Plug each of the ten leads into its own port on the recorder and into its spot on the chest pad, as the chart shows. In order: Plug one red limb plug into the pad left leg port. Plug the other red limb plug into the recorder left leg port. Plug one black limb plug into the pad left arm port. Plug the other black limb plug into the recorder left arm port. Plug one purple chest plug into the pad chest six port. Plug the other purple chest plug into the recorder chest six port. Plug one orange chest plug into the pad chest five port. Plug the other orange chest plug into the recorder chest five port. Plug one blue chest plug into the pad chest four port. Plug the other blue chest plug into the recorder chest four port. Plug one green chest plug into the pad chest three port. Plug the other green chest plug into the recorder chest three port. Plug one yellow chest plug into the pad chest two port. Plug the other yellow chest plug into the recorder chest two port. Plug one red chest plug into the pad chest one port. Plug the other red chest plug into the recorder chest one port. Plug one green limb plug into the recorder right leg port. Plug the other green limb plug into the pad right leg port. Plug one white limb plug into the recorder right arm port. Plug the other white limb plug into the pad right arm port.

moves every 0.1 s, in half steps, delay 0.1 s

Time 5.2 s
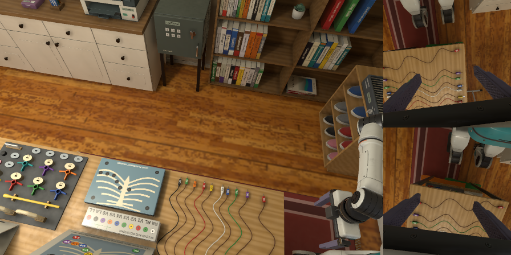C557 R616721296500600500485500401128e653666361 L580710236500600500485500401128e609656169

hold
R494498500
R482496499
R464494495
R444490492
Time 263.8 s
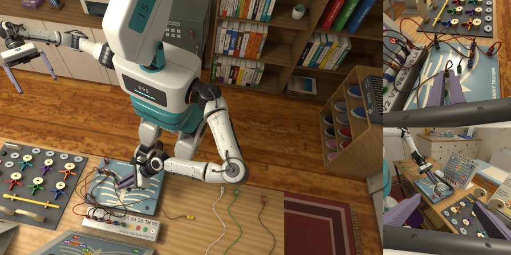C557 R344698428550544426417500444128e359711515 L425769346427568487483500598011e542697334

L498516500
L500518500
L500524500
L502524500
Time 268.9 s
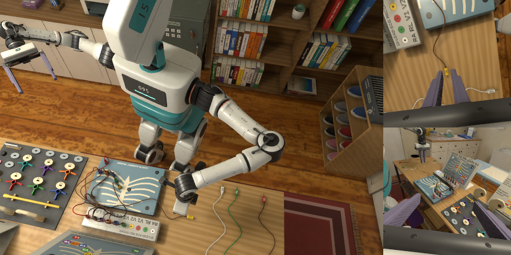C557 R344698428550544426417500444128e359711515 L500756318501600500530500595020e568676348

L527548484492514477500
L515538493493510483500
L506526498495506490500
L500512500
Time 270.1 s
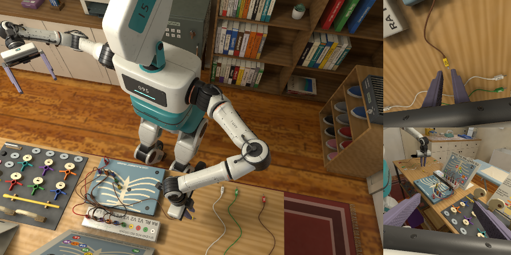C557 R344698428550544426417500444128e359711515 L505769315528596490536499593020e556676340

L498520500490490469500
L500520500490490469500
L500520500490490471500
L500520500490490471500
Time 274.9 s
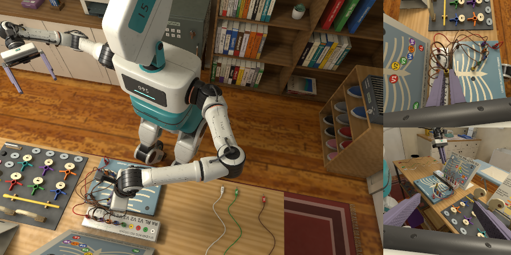C557 R344698428550544426417500444128e359711515 L430734317451587502503499600011e536676334

L554536448500496530500
L547538457500496524500
L532544472501498514500
L519548483499500508500
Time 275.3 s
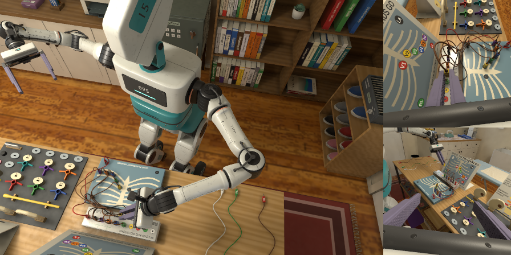C557 R344698428550544426417500444128e359711515 L441742307432574500500500600011e554688339

L509550493
L504550498
L502546500
L502542500
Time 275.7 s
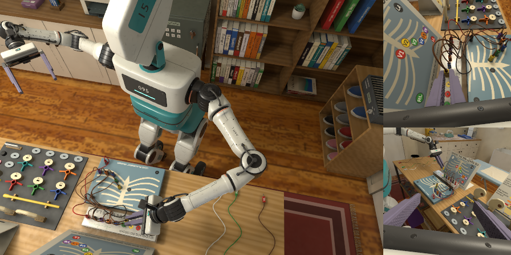C557 R344698428550544426417500444128e359711515 L443753304430571500500500600011e556694340

L502530500
L502518500
hold
hold
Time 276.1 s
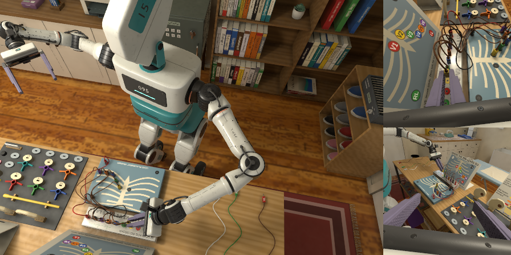C557 R344698428550544426417500444128e359711515 L444760304430571500500500600011e556696340

hold
L502506500
L502510498
L502514496502500502500
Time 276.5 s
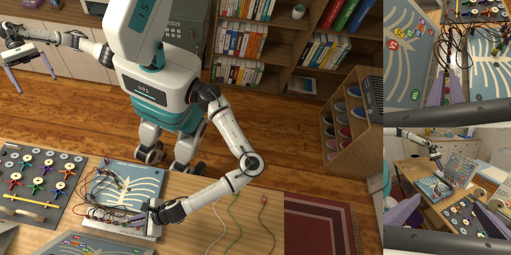C557 R344698428550544426417500444128e359711515 L444761304430571500500500600011e556697340

L502516494
L500518496500498502500e500500500
L498514500
L496512500
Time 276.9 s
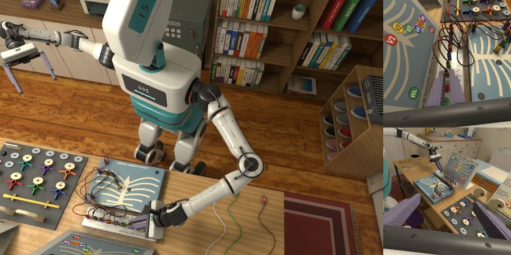C557 R344698428550544426417500444128e359711515 L444764303429570500499499600011e555698340

L496514500
L498516500
L500518500
L500522500
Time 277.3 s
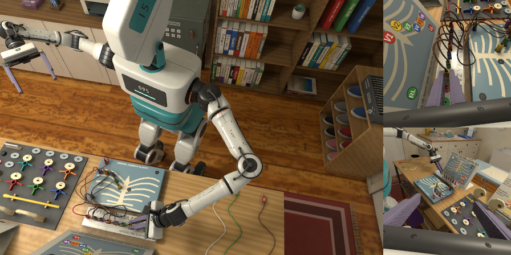C557 R344698428550544426417500444128e359711515 L444767303428570500499500600011e555699339

L500524500
L500526500
L500528500
hold
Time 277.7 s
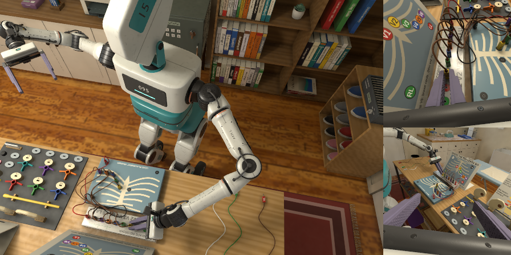C557 R344698428550544426417500444128e359711515 L444769303428569500500500600011e554700339

hold
L500508500
L502498500
L502496500
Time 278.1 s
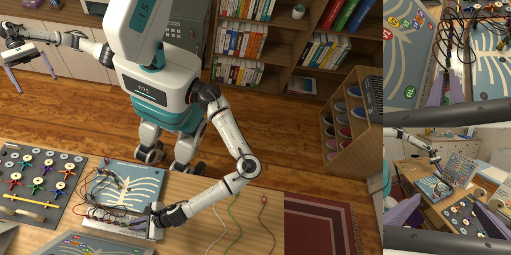C557 R344698428550544426417500444128e359711515 L444769303428570500499500600011e554700339

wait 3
L500498500
L500502500500500500510
L502502500500500500509
hold
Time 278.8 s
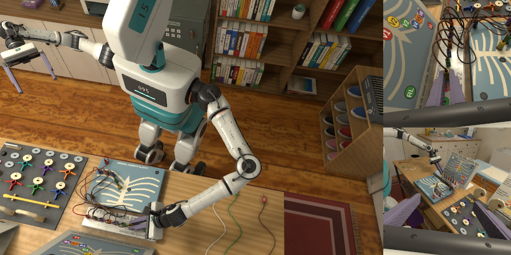C557 R344698428550544426417500444128e359711515 L444769303429570500499500600011e554700339

hold
hold
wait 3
L504496500
L508490501
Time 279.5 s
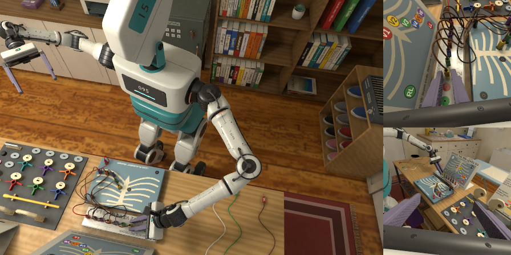C557 R344698428550544426417500444128e359711515 L444769303429570500499500600020e554700339

L516480499
L526474500
L532466500
L534458501
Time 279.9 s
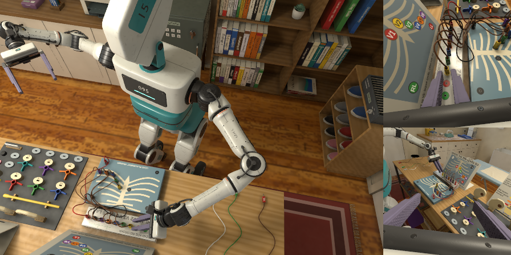C557 R344698428550544426417500444128e359711515 L449765303429570500499500600020e558698341

L530446500500502500500
L526434500
L524420502
L524414502502498498500
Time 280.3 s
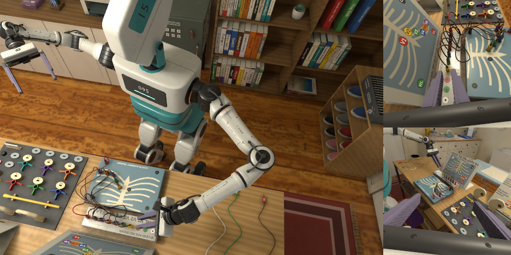C557 R344698428550544426417500444128e359711515 L455752303429570500500500600020e564694344

L534424503500494494500
L548442506501490490500
L565468511503484484500
L579490512504480478500
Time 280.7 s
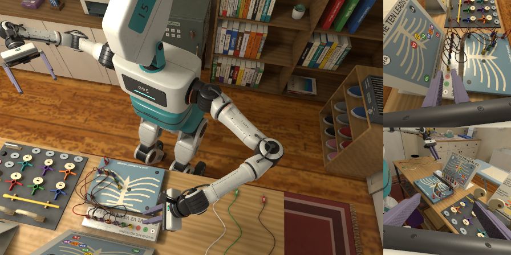C557 R344698428550544426417500444128e359711515 L464736304433574496494500600020e570689349

L587500513504476476500
L591504515504474476500
L593506517506474474500
L593506517508476475500
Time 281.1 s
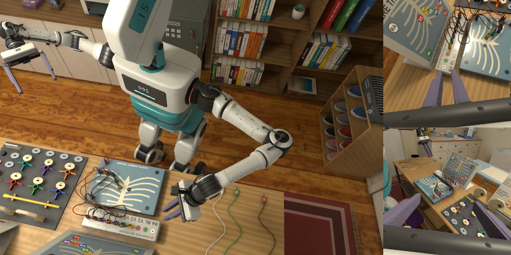C557 R344698428550544426417500444128e359711515 L483736308448585487475500597020e579687357

L593506517510476477500
L595506519512474477500
L595504521512474475500
L593504521512474477500
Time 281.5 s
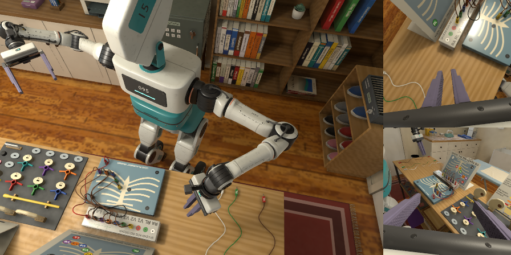C557 R344698428550544426417500444128e359711515 L504738312467593485456499590020e585688365

L593506519514474477500
L593510521516476477500
L591514523516476479500
L591518523516474479500
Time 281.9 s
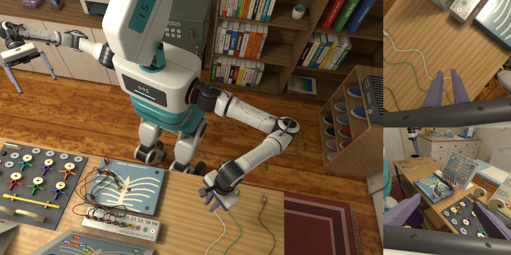C557 R344698428550544426417500444128e359711515 L525739316485598490440499580020e589689371

L591524523518474479500
L589528523519474481500
Re500498500 L587528523519474483500e507510517
L588528525519474483500
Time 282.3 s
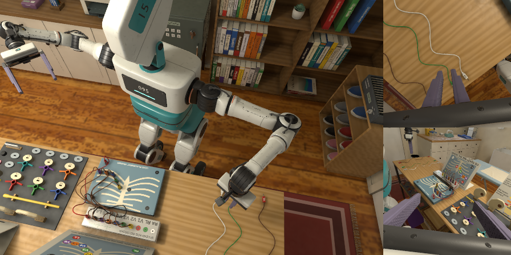C557 R344698428550544426417500444128e359711515 L542744321499600500426499568020e592689376

L586528525519476483500
L586528527521476484500
L584526524523474486500
L584526524523474488500
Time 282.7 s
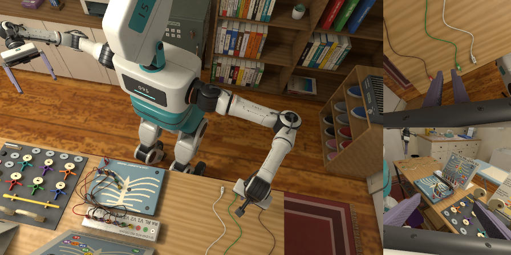C557 R344698428550544426417500444128e359711515 L563750327509598518413499550020e593691380

L584526524521474490500
L582526526523474490500
L572532523523476490500
L561538521523476492500
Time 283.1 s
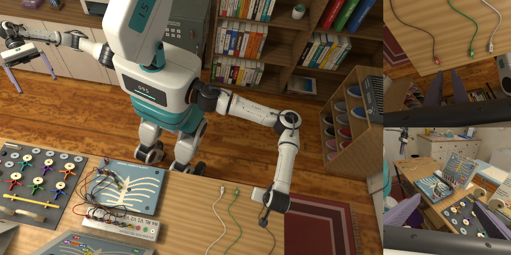C557 R344698428550544426417500444128e359711515 L582756332511592538405498531020e593690380

L541544515521478494500
L525546510519482493500
L512538505512488495500
L502526502506492498500
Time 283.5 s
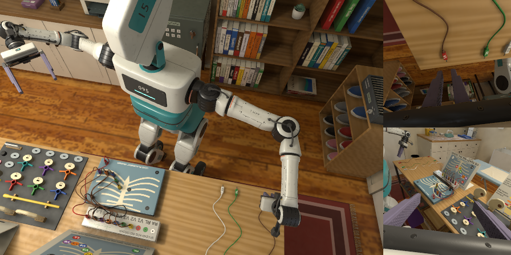C557 R344698428550544426417500444128e359711515 L590766336508584553401499515020e590690373

L500512500502496498500
hold
hold
hold
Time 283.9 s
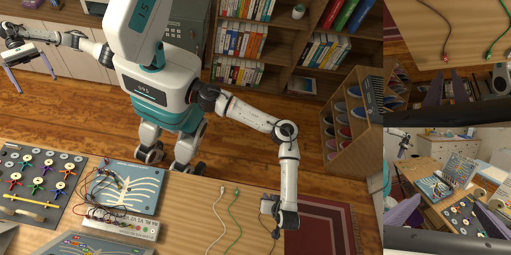C557 R344698428550544426417500444128e359711515 L590768336507583555401500513020e589690370

L500508500504498500500
L500518500510496499500
L498530500518494499500
L498538500522492500500
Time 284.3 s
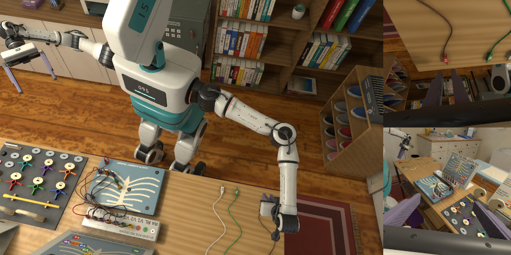C557 R344698428550544426417500444128e359711515 L590771336506580559401499511020e587691368

L500538500520494498500
L500536500514496497500
L500530500506498498500
L500524500e483508481
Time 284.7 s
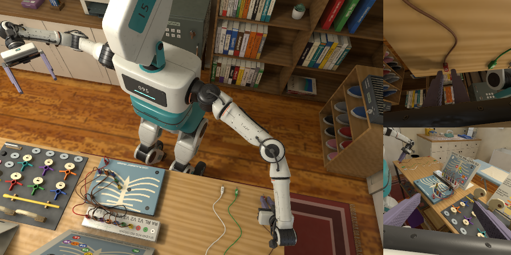C557 R344698428550544426417500444128e359711515 L590779336504571570400499506020e577697355

L500518500500500500500e489504489
L500512498
hold
hold
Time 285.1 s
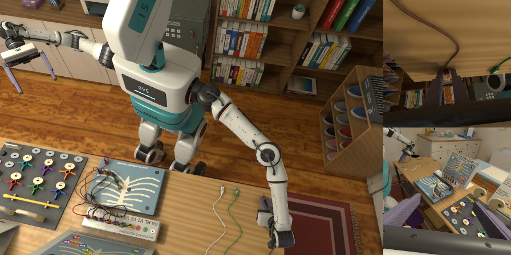C557 R344698428550544426417500444128e359711515 L590782336504571571400499506020e574699353

L500500500500500500480
hold
hold
hold
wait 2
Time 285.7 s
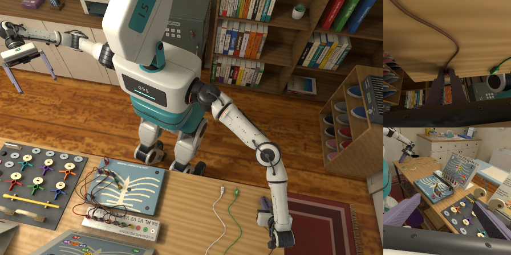C557 R344698428550544426417500444128e359711515 L590782336504571571400499506011e574699353

hold
hold
L502490502
L502478504498500500500
L498460502494502500500
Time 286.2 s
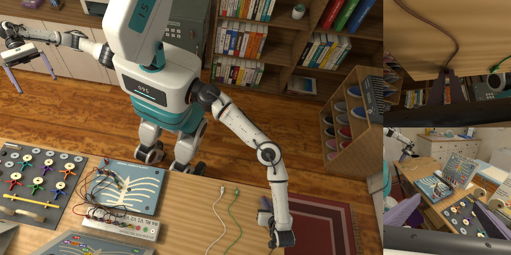C557 R344698428550544426417500444128e359711515 L590781336504571570400499506011e574698353

L498444500490506501500
L497432492482510503500
L495426486476512502500
L492424479474514504500
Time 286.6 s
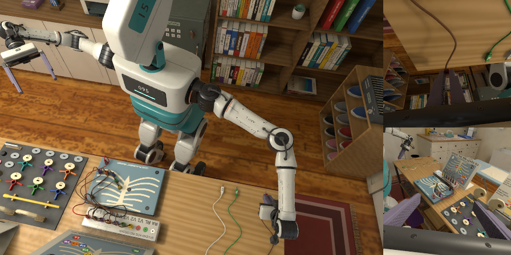C557 R344698428550544426417500444128e359711515 L589768335507579561401500512011e584692363

L492426475473516506500
L490426475471518506500
L490426475471516508500
Re500500500 L490424473471516508500e516488533
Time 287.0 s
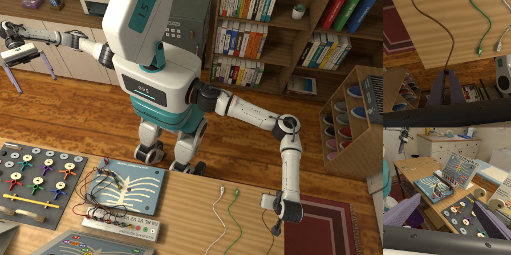C557 R344698428550544426417500444128e359711515 L587752330510591541403500524011e591690375

L488424473471516510500e510482529
Re502498502 L488426473471518510500e510484527
L488424473471518512500e506488523
L486422473473516512500e503484516
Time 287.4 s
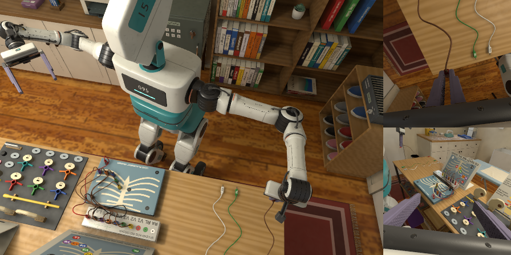C557 R344698428550544426417500444128e359710516 L585735323507598518407500537011e594687382

L486418473475514512500e501478510
L484416473479512510500e498472502
L484412473483510509500e493460491
L484418475487508507500e491454491
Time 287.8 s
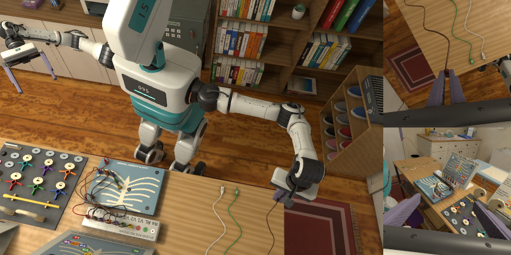C557 R344698428550544426417500444128e359710515 L582716318500600500411500546011e595683385

L486426477490506505500e489452491
L488426477490504505500e487448491
L486422475490504505500e483442493
L484416473490506505500e474420498
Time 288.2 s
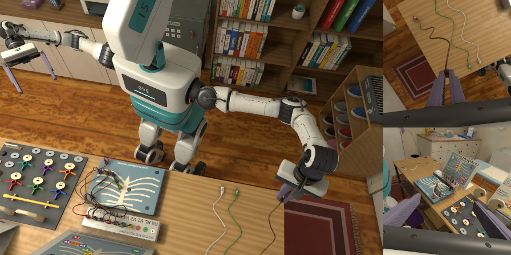C557 R344698428550544426417500444128e359710515 L579702313496600493413500549011e592672382

L482408473489506507500e463400507
L480402470489506507500e449394508
L480400470487506507500e440400501
L480400470487506507500e436420491
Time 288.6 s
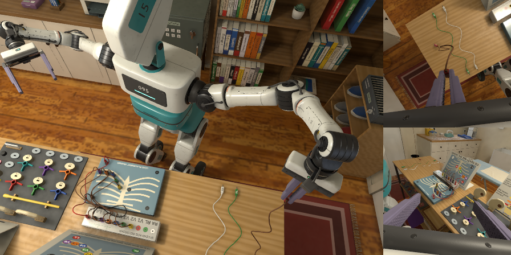C557 R344698428550544426417500444128e359710516 L575679307490599486416499554011e584651382

L476410476487506507500e445446484
L467424485490506505500
L456448499492506505500
L445468514492504505500
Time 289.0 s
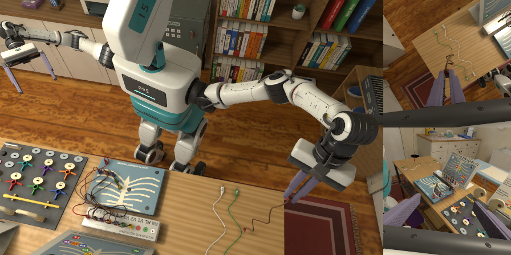C557 R344698428550544426417500444128e359711515 L568660302485596479418500558011e571638379

L434488525492504505500
L427500535494504506500
L423506536496504506500
L421506536495504508500
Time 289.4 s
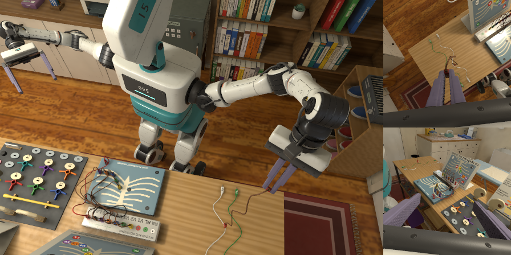C557 R344698428550544426417500444128e359711515 L553658308481595473420501560011e574637386

L421506536495506508500
L423506538496506506500
L429506535496504506500
L440504530496502506500e511510509
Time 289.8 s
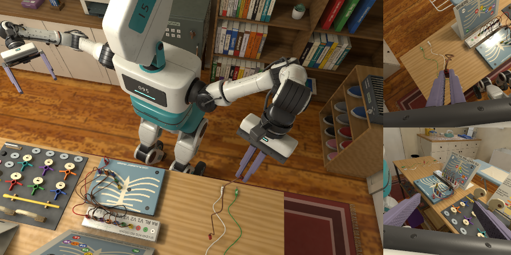C557 R344698428550544426417500444128e359711515 L536660316477593470422501563011e577638393

L456502521498502504500e510510499
L473502512e504506498
L488502505500502502500e502502502
hold
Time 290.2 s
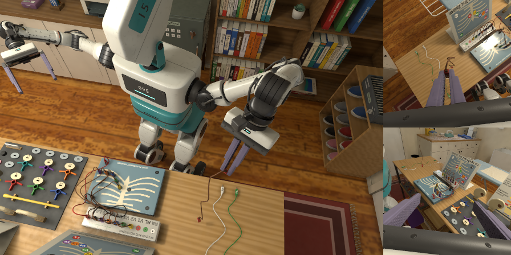C557 R344698428550544426417500444128e359710515 L528660320474592469423500564011e579639394

L500500500
hold
hold
hold
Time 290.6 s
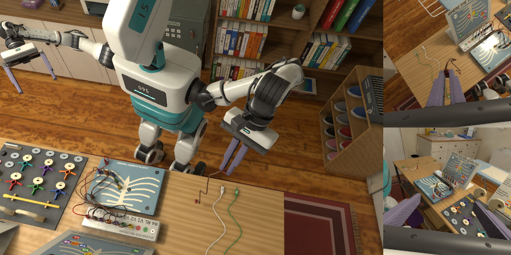C557 R344698428550544426417500444128e359710515 L527660320474591469423500564011e579639394

hold
hold
hold
hold
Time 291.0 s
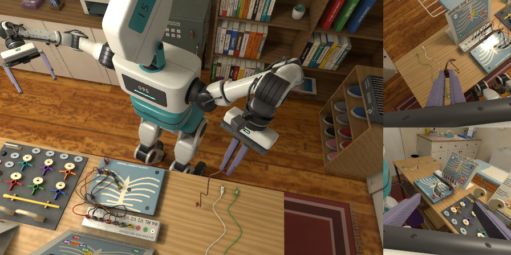C557 R344698428550544426417500444128e359710515 L527660320474591469423500564011e579639394

hold
hold
hold
hold
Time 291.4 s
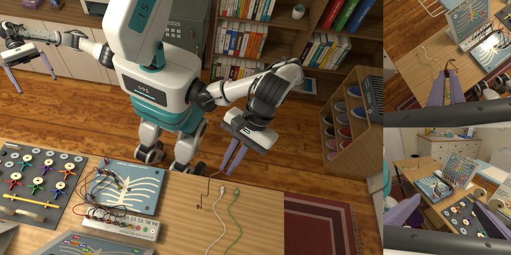C557 R344698428550544426417500444128e359710515 L528660320474591469423500564011e579639394

hold
hold
hold
hold
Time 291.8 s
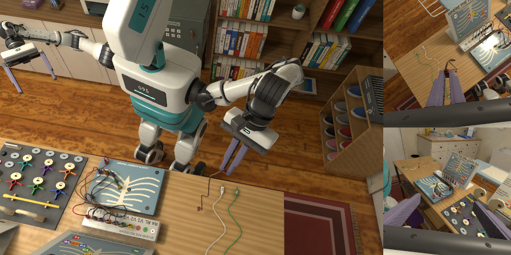C557 R344698428550544426417500444128e359711515 L528660320474591469423500564011e579639394

hold
hold
hold
hold
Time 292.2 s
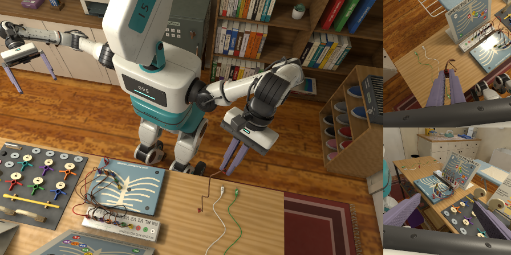C557 R344698428550544426417500444128e359711515 L528660320474591469423500564011e579639394

hold
hold
hold
hold
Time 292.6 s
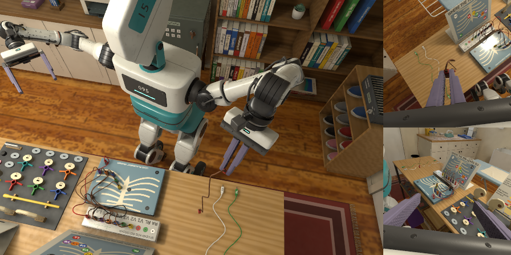C557 R344698428550544426417500444128e359710515 L528660320474591469423500564011e579639394

hold
hold
hold
hold
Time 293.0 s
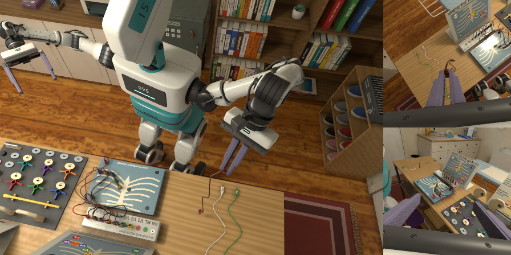C557 R344698428550544426417500444128e359710515 L528660320474591469423500564011e579639394

hold
hold
hold
hold
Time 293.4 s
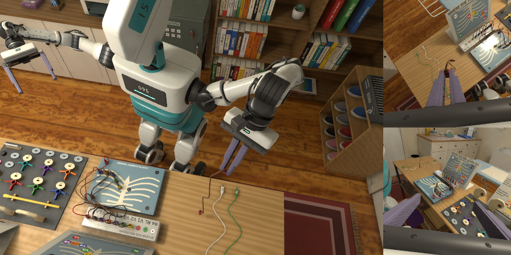C557 R344698428550544426417500444128e359710515 L528660320474591469423500564011e579639394

hold
hold
hold
hold
